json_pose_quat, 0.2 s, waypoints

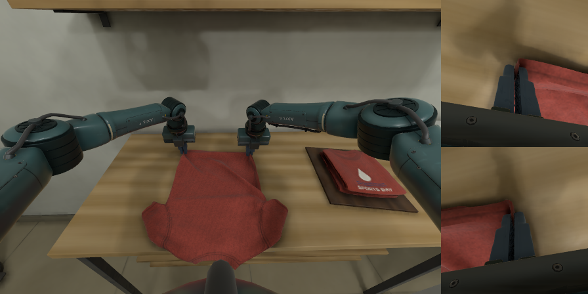R 637 -116 833, 23 1 -97, 3 -100 0, 3. L 646 151 837, 22 1 -98, 4 -100 -1, 4. Base. Head 0 38. Camera 116 0 1270, 79 0 -61, 0 -100 0
{"right": {"position": [0.637, -0.116, 0.833], "rotation": [0.002, -0.993, -0.014, -0.113], "gripper": 0.003}, "left": {"position": [0.646, 0.151, 0.837], "rotation": [0.005, -0.994, -0.019, -0.109], "gripper": 0.004}, "base": [0.000, 0.000, 0.000], "head": [0.002, 0.662]}

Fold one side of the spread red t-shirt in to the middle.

{"right": {"position": [0.664, -0.111, 0.831], "rotation": [0.001, -0.991, -0.014, -0.131], "gripper": 0.000}, "left": {"position": [0.665, 0.155, 0.835], "rotation": [0.005, -0.992, -0.019, -0.127], "gripper": 0.006}}
